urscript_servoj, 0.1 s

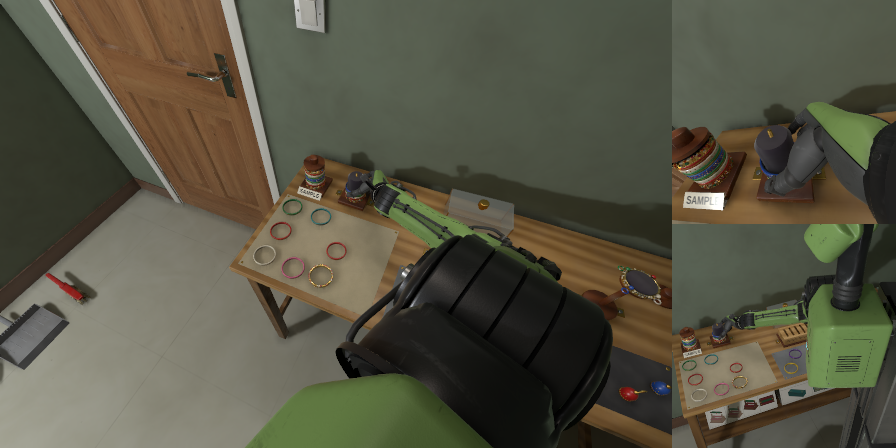R joints -5 45 71 -26 118, 499 -571 60, 71 12 -69, 17 -99 0, 50, tips 15 3 125, 15 91 126, 7 44 74, -10 41 65. Torso joints 771. Base. Head -46 54. Camera 101 -54 735, 41 -43 -80, -72 -69 0
servoj([-0.0789, 0.7834, 1.2417, -0.4485, 2.0568])
rq_move(123)
set_thumb([0.015, 0.003, 0.125])
set_index([0.015, 0.091, 0.126])
set_middle([0.007, 0.044, 0.074])
set_ring([-0.010, 0.041, 0.065])
set_torso([0.771])
set_base([0.000, 0.000, 0.0000])
set_head([-0.8086, 0.9341])

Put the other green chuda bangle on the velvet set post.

servoj([-0.1396, 0.8280, 1.3016, -0.4628, 2.1171])
rq_move(118)
set_thumb([0.015, 0.002, 0.125])
set_index([0.015, 0.091, 0.125])
set_middle([0.007, 0.044, 0.075])
set_ring([-0.010, 0.041, 0.066])
set_base([0.000, 0.000, -0.0003])
set_head([-0.8073, 0.9343])
